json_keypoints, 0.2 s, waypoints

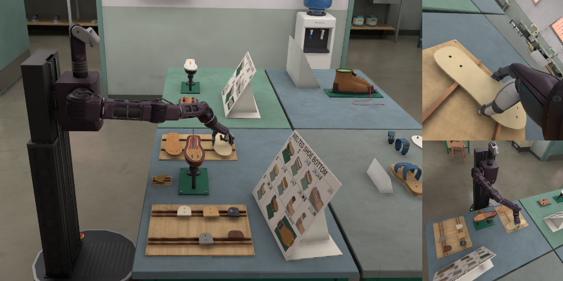R 651 119 16, 2 0 -100, 100 3 2, 66, tips 13 1 105, 20 79 106, 6 81 105, -8 34 53, -18 33 48. Base. Camera 518 -1949 970, 4 91 -41, 100 -3 2
{"arm": {"points": [648.9, 119.3, 135.5, 607.6, 117.6, 14.9, 693.9, 120.4, 16.2], "thumb": [12.9, 1.0, 104.6], "index": [20.1, 78.6, 105.6], "middle": [5.5, 81.5, 105.1], "ring": [-8.2, 33.6, 52.7], "little": [-17.6, 32.9, 48.0]}, "base": [0.0, 0.0, 0.000]}

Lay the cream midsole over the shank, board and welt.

{"arm": {"points": [649.0, 119.3, 135.6, 615.2, 117.9, 15.0, 686.5, 120.1, 16.1], "thumb": [12.9, 14.2, 105.1], "index": [19.3, 72.3, 106.3], "middle": [5.5, 74.0, 105.2], "ring": [-8.2, 33.5, 50.6], "little": [-17.3, 32.9, 45.2]}, "base": [0.0, -0.1, 0.000]}
